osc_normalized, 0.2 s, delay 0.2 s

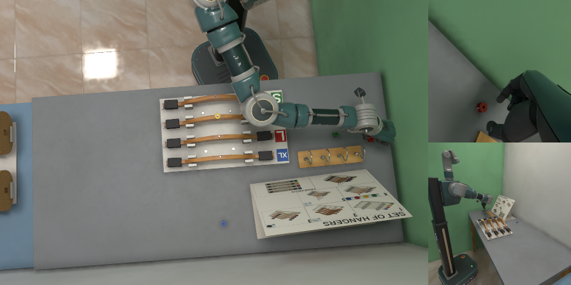R 607 201 843, 23 -10 -97, 36 93 -1, 20, tips 15 23 124, 15 72 125, 7 43 74, -10 40 66, -21 39 60. Base. Camera 540 -373 2119, -12 5 -99, 44 90 -1

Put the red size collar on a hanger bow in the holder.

[0.001, -0.001, -0.006, 0.000, 0.000, 0.000, 0.58, 0.000, 0.000, 0.000, 0.000, 0.000, 0.000, 0.000, 0.000, 0.000, 0.000, 0.000, 0.000, 0.000, 0.000, 0.000, 0.000, 0.000, 0.000]
